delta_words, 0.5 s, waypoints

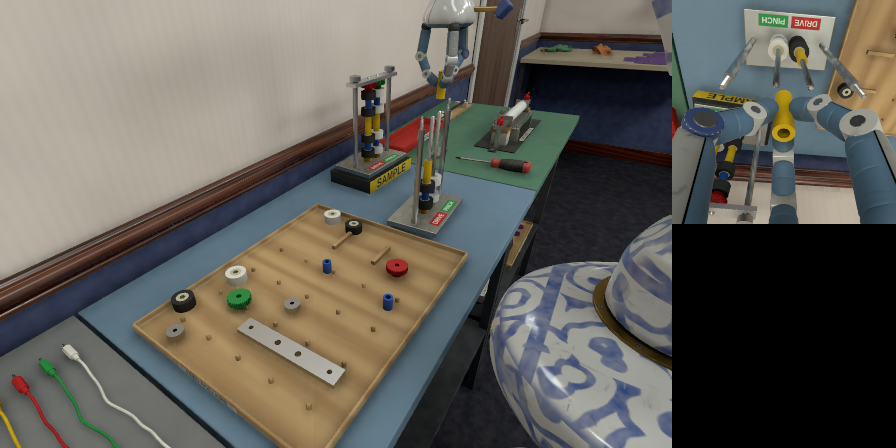R 196 151 761, 0 100 -1, -85 -1 -52, 10, tips 0 -13 146, 12 6 146, -11 6 146. Base. Camera 1220, -2 52 85, 100 4 0

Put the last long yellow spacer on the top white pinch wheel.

R right 3 down 11 away 8 tipaway 1 close 10t500509495i490494495m510493495 B500500500
